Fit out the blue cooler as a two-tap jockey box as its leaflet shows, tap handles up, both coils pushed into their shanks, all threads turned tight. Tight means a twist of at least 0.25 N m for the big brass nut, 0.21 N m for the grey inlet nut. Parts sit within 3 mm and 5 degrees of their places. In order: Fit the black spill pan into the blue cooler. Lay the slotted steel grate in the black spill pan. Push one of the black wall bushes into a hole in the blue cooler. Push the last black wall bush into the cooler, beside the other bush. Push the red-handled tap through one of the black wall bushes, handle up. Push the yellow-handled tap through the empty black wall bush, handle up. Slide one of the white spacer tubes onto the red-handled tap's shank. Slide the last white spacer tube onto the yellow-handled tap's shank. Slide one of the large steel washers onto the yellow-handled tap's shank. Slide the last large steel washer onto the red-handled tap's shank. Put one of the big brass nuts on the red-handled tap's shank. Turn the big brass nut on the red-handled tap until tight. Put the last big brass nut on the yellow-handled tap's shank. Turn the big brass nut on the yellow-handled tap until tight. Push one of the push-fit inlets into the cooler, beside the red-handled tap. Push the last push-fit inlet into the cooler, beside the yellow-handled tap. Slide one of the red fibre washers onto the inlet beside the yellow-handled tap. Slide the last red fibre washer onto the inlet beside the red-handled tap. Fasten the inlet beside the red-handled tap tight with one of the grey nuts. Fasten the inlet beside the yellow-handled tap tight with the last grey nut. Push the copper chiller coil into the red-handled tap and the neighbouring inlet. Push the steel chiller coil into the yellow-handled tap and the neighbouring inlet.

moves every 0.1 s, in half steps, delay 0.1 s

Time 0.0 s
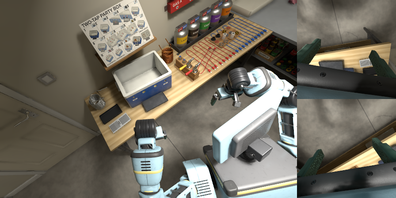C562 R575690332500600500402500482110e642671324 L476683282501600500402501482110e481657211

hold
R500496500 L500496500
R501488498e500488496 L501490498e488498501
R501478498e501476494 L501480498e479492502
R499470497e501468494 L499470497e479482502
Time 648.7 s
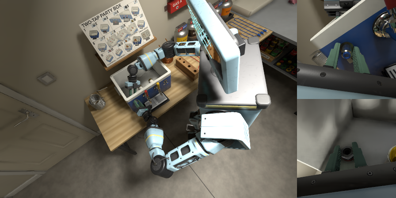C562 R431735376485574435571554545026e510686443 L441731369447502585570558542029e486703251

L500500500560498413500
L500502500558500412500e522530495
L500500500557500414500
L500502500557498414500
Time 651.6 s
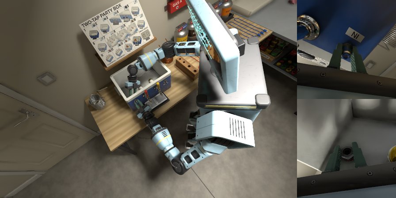C562 R431735376485574435571554545026e509686443 L440731369447501585420531449020e511731256

L500500500473502540500
L500500500461502561500
L499498502449504578500
L501498503443504586500
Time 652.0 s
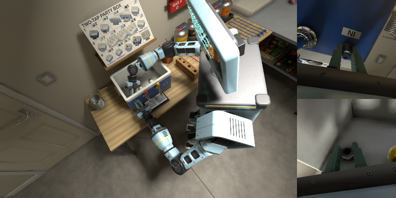C562 R431734376485574435571554545026e510686443 L440731369446501584416491447020e510730255

L502498501442504588500
L503498503442504588500
L505498504442506588500
L505500504443506586500e481480489
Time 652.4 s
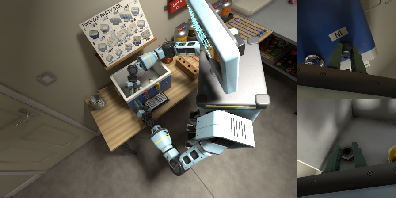C562 R431735376485574434571554545026e509686443 L440731369446501584446423466020e507727254

L506500505443506586500
L506502505440506587500
L506502505440506587500
L506504505440506587500
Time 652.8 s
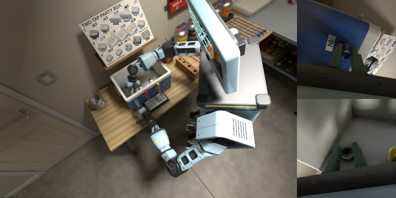C562 R431734376485574435571554545026e510686443 L440731369445500584516402511020e503723252

R499504497 L506504505441506585500
L506506505439506584500
L505506504439504584500
L505508504439504584500
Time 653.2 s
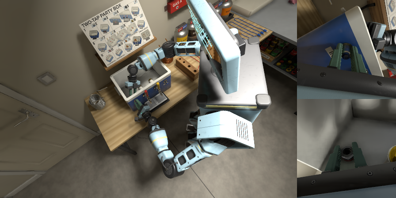C562 R431734376485574435571554545026e510686443 L440730369446500584569443544020e495715250

L503508503439504586500e461454500
R499504497 L501508503439502586500e462454502
L499508502439502586500e465458504
L497508501439500586500
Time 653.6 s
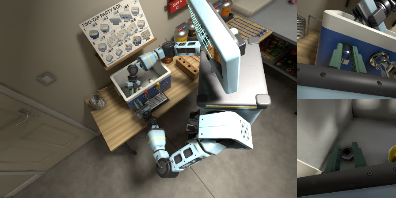C562 R431734376484574435571555545026e510686443 L441730369447499585585508553020e488707251

L497506501439500584500
L496506500439500586500
L494504499440498587500
L494502499440498587500e476464513
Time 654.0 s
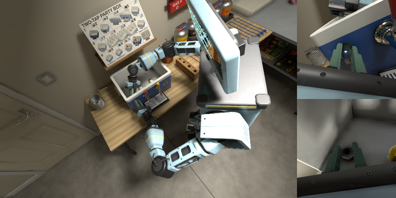C562 R431734376484574435571555545026e510686443 L441731370448500585555576534020e484700252

L494500499440498587500
L492500498440498587500
R499504497 L492496498442500588500
L492494498449500578500e481466513
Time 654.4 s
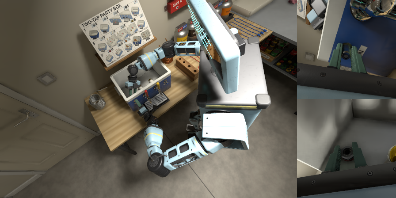C562 R431734376484574435571555545026e510686443 L441732369447501585487599491020e480694255

L494492499457500564500
L494492499474500539500
hold
hold
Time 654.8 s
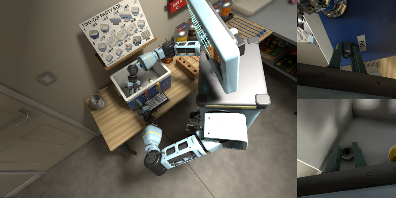C562 R431734376484574435571554545026e510686443 L441732369448502585459587473020e478691256

R499504497507498490500
R501506498514498480500
R501506498517500473500
R501506498517500473500
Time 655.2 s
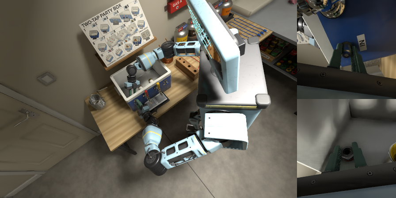C562 R432735376493580440576543549026e506683438 L441732369447502585458587473020e478691256

R501504498512500483500
hold
hold
R501504498504500495500
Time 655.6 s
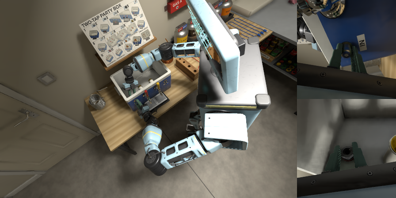C562 R432735376499583444579536550026e504681434 L441732369448502585458587473020e478691256

R501504498506500492500
R501504498507500490500 L497492501499498502500
R501504498506500492500
hold
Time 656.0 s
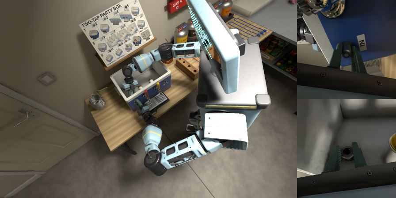C562 R432735376502584446580531551026e503680431 L441732369447502585458587473020e478691256

hold
hold
R500500500500500500500
hold
hold
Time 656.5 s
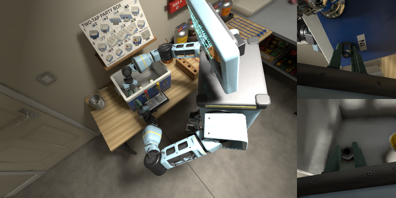C562 R432735376502584446580531551026e503680431 L441732369447502585458587472020e478691256

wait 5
R502500501500500500513
hold
hold
hold
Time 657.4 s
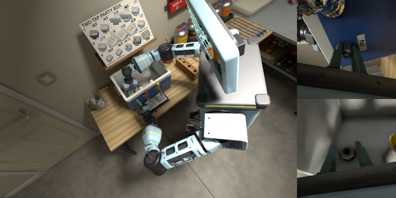C562 R432735376502584446580531551039e503680432 L441732369447502585458587473020e477691256

hold
hold
L502500501500500500500
hold
hold
hold
L500500500
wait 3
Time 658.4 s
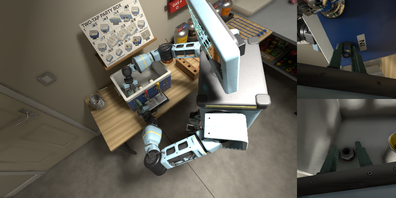C562 R432735376502584446580531551039e503680431 L441732369447501585458587473020e478691256

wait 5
L500500500500500500518
hold
hold
hold
hold
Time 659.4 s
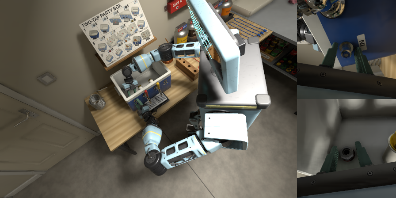C562 R432735376502584446580531551039e503680431 L441732369447501585458587473038e478691256

hold
R498486504503500497500 L513494482
R498470510 L525488461
R500450515 L534472450501508503500
R503436523 L537452458502522505500
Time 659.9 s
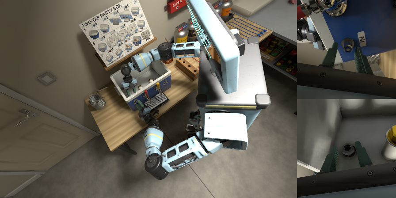C562 R432729378503585447580529552039e502677432 L445730362449501586457587474038e480688249

R503412532 L526420487503536508500e506440454
R509404537502500501500 L513394515502544510500e492426479
R534418542507500503500 L511382518497534512500e493422481
R562446546511500505500 L518386508492520512500
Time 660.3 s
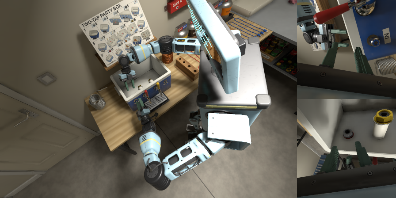C562 R435711386502586449580529552039e505668442 L449710362473498596446583486038e480674241

R577464548514500508500e553474595 L518388499494504508500
R577476544513500510500e557474583 L511396494496492505500
R576486541514500508500 L505402494497486501500e508422486
R572488540515500507500 L495406491502480495500e504396502
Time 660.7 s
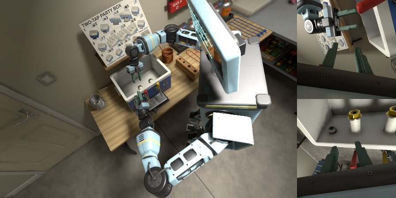C562 R452705395496591458578529555039e518663460 L452687361470501595443580482038e482660236

R567490537515500507500 L490414489505474489500e507396510
R570488539514498508500 L486418487506470487500
R583480545516498509500 L486426487505472489500
R595484552519500511500 L490446489504478491500e513432515
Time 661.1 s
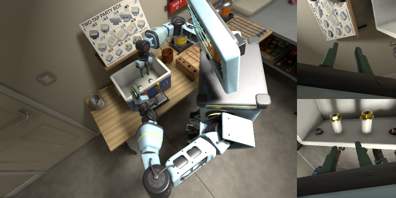C562 R470702405489595470576527559039e530660472 L449669357450501587456586473038e484641238

R599482554519500511500 L494470493502486495500
R593482551518500508500
R574484540516500507500 L498498499
R549488527511500505500
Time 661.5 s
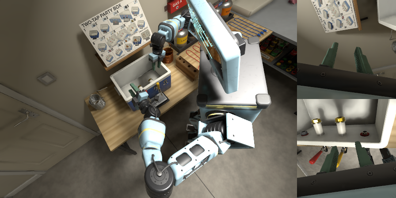C562 R488698415481597483574526562039e547657481 L449666357447502585458586472038e486635239

R523494513
hold
hold
hold
